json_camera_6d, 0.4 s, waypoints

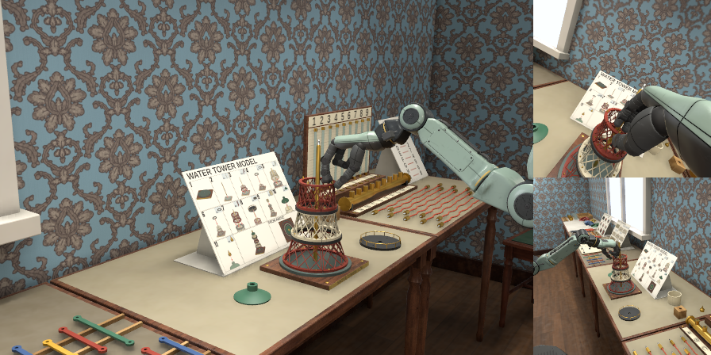R 176 5 1478, -38 89 24, -75 -45 48, 14, tips 20 39 149, 31 72 150, 8 72 149, -13 49 80. Base. Camera 1348, 1 -98 -22
{"arm": {"position": [0.176, 0.005, 1.478], "rotation": [-0.533, -0.003, -0.846, -0.753, -0.453, 0.477], "gripper": 0.014, "thumb": [0.020, 0.039, 0.149], "index": [0.031, 0.072, 0.150], "middle": [0.008, 0.072, 0.149], "ring": [-0.013, 0.049, 0.080]}, "base": [0.000, 0.000, 0.000]}

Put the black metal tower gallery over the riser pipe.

{"arm": {"position": [0.189, -0.017, 1.495], "rotation": [-0.500, 0.027, -0.865, -0.771, -0.470, 0.431], "gripper": 0.014, "thumb": [0.020, 0.040, 0.149], "index": [0.031, 0.072, 0.150], "middle": [0.008, 0.072, 0.149], "ring": [-0.013, 0.049, 0.080]}, "base": [0.000, 0.000, 0.000]}
